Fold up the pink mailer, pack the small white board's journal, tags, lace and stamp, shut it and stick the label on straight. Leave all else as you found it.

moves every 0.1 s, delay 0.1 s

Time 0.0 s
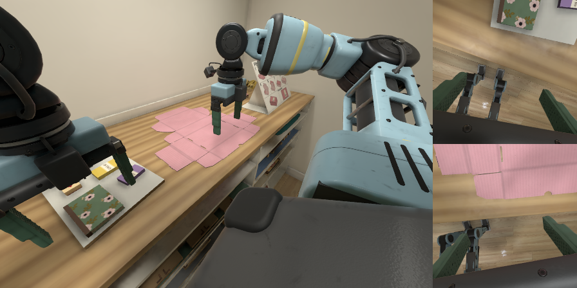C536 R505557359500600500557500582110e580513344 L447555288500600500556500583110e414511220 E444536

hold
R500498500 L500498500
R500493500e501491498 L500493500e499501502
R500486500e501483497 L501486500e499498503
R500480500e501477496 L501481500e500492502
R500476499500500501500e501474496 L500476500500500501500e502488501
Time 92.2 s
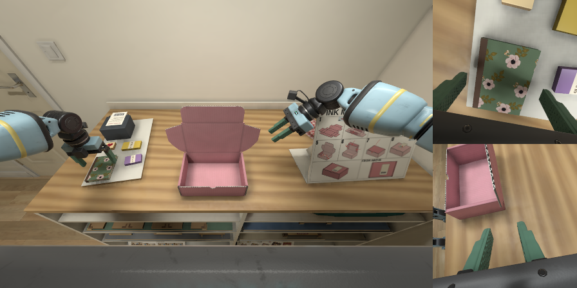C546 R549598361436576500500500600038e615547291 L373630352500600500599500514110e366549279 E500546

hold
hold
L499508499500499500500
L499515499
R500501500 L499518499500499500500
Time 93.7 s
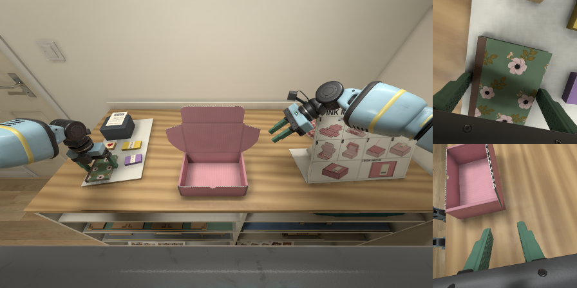C546 R549599361436576500500500600038e615547291 L373637351500600500599500516100e367553280 E500546

L500500500500500500494
hold
L500500500500500500494
hold
L500497500
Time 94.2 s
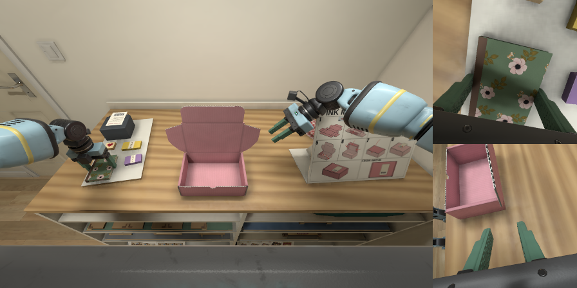C546 R549599361436576500500500600038e615547291 L373637351500600500599500516089e367553280 E500546

L500480500
L500464500e494483494
L500472500
L500491499
hold
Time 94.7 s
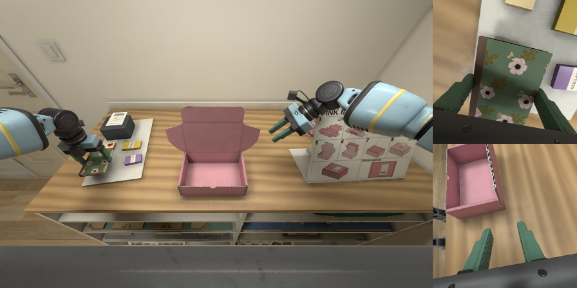C546 R549599361435576500500500600038e615547292 L373627351500600500599500516088e365548278 E500546

hold
hold
L500499500
L500499500
L500498500
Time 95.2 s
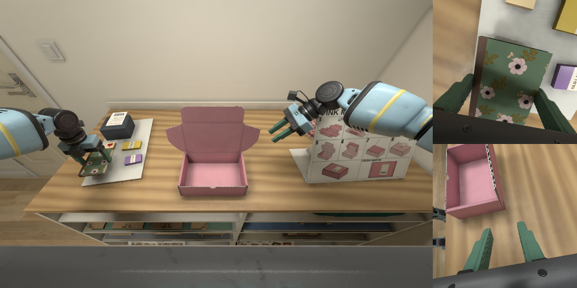C546 R549599361436576500500500600038e615547291 L373627351500600500599500516088e365548278 E500546

hold
hold
hold
L521496495500501500500
L542492489
L551489487500502500500
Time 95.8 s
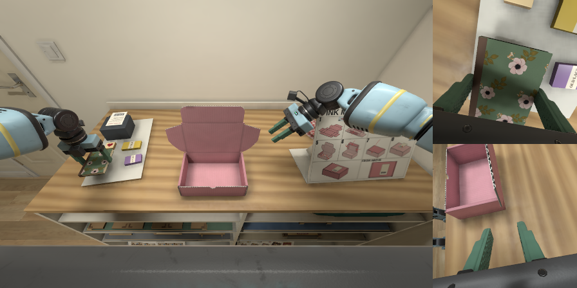C546 R549599361436576500500500600038e615547291 L374626350500600500599500516088e365547278 E500546

L550490486e502492503
L551490486500502500500
L550490487500502500500
L550490487499502499500
L551490487e511494514
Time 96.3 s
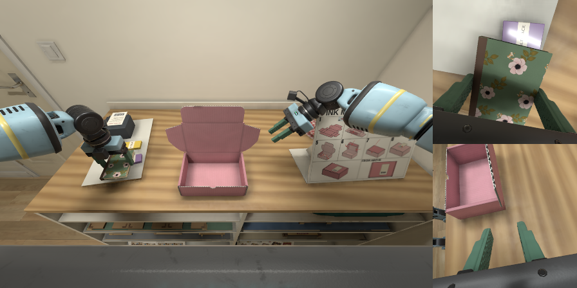C546 R549599361436576500500500600038e615547291 L404620343500600501599500512088e366544279 E500546

L551490487500502500500e513493517
L550490487500502500500e516494518
L550493490500502500500e520496521
L551493495500502499500e525496524
L552499498499502500500e531500528
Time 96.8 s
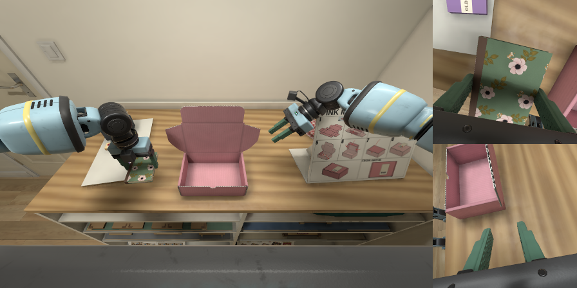C546 R549599361436576500500500600038e615547291 L429615336500600500600500509088e374541289 E500546

L552499503500502500500e535501528
L553500505e539501527
L553501506500502499500e541502525
L553501506e543502523
L553501505500502500500
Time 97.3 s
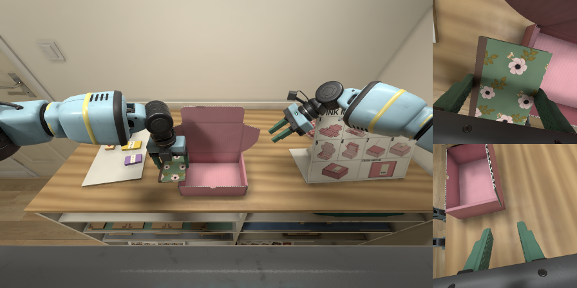C546 R549599361436576500500500600038e615547291 L460615337500600500600500505088e394541303 E500546

L553500505
L552500505501502500500
L552501505501502499500e548503511
L550503505500502499500e547504508
L539514504e539511504
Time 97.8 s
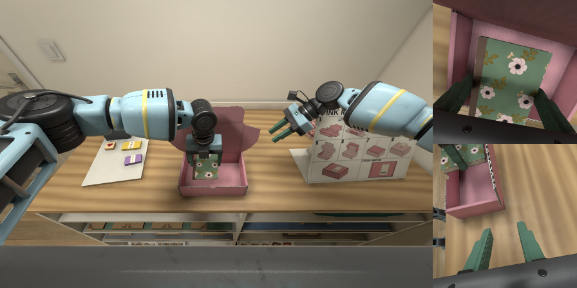C546 R549599361436576500500500600038e615547291 L489615340500600500600500502088e420543312 E500546

L525529503e527518501
L511541502
L502547500
L499540500
L499528501501500500514
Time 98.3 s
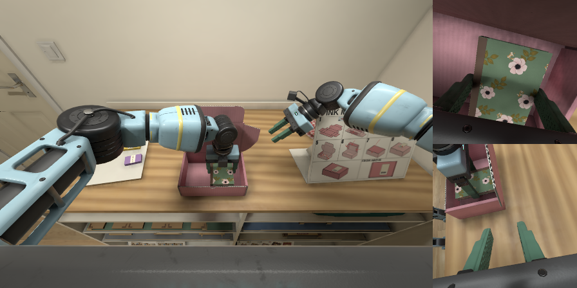C546 R549599361436576500500500600038e615547291 L501632341500600499600500501088e434554313 E500546

L500514500
hold
hold
L499496500
L499476500e495484503
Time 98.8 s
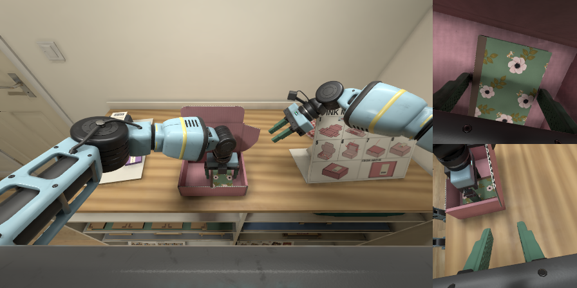C546 R549599361436576500500500600038e615547291 L501639341500600500600500501102e435559312 E500546

L499456500500500500508e492472504
L496449500e489469502
L489455499500500500500e484473501
L472471498501499500500
L456488496503499500500
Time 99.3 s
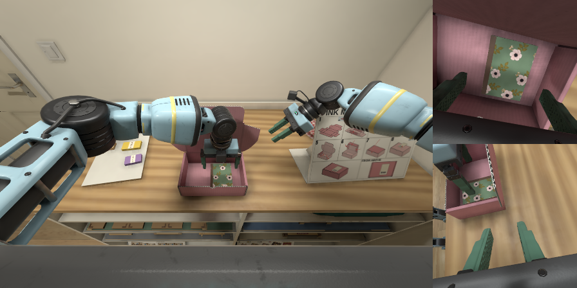C546 R549598361435576500500500600038e615547291 L499619341500600501600500501110e429546313 E500546

L447495496504499500500
L445498495503498501500e449492487
L444499496503498501500e451492483
L445498496504498501500e451493480
L444498495504498501500e452495476
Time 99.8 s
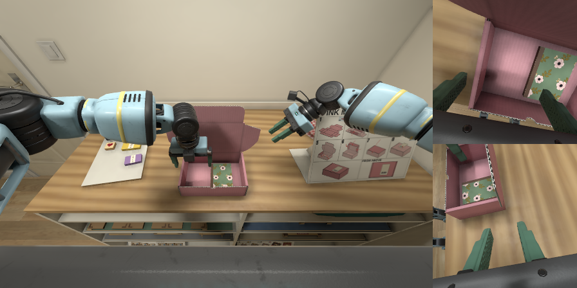C546 R549599361436576500500500600038e615547291 L472615339500600507600500504110e403541307 E500546

L445500495503498501500e454497473
L445497496503498500500e456497470
L446499497503499500500e460499468
L449499507504499501500
L454497519504498501500
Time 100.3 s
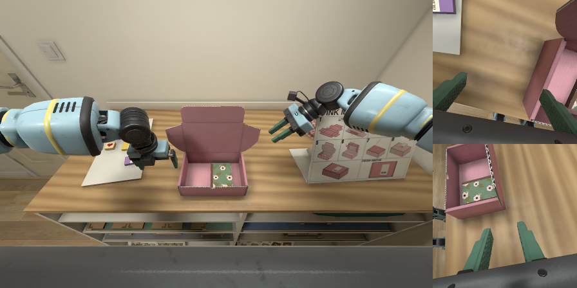C546 R549599361436576499500500600038e615548291 L441614336499599514600500507110e378539292 E500546

L459500530503498501500
L463499540503498501500
L464498544504498500500e501500501
L464498543504498500500e503500504
L464497543504498501500e505502506
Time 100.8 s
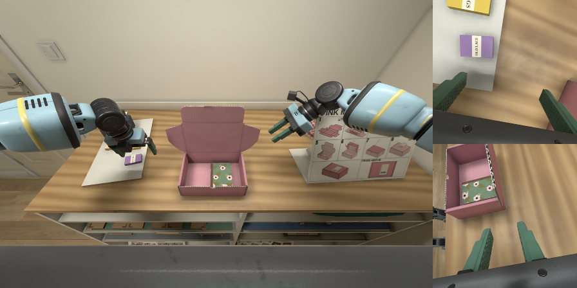C546 R549599361436576500500500600038e615547291 L421614351498598520600500510110e372541286 E500546

L465498543504498501500e508504509
L465497544505498500500e510504511
L465500542505499500500e513506513
L470507536504499501500
L477516530503499501500
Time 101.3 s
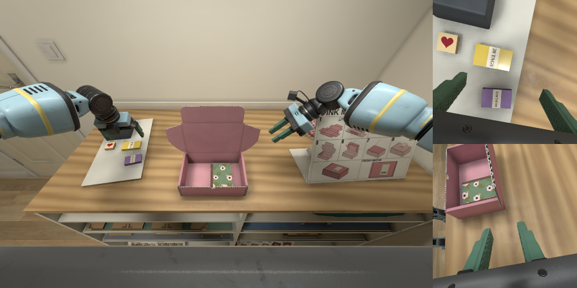C546 R549599361436577500500500600038e615547291 L399613377497596528599500513110e376543291 E500546

L487535517
L496545506
L501532501
L501511500
L501500500
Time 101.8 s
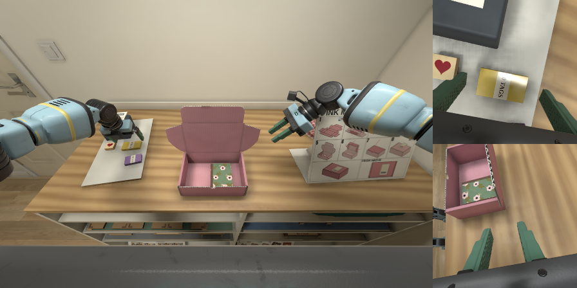C546 R549599361436576500500500600038e615547291 L392628385496595530599500514110e383553296 E500546

hold
hold
hold
hold
L501501500
hold
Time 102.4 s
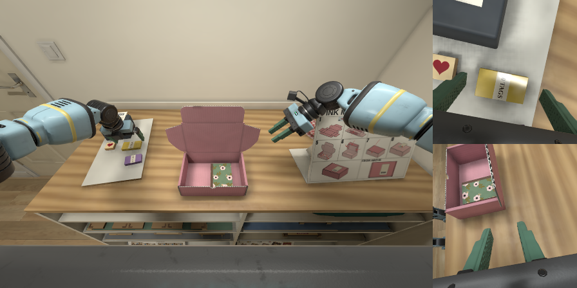C546 R549599361436576500500500600038e615547291 L392629385495595530599500514110e383553296 E500546

hold
hold
L499507500500499500500
L499514499
L499518499500499500500
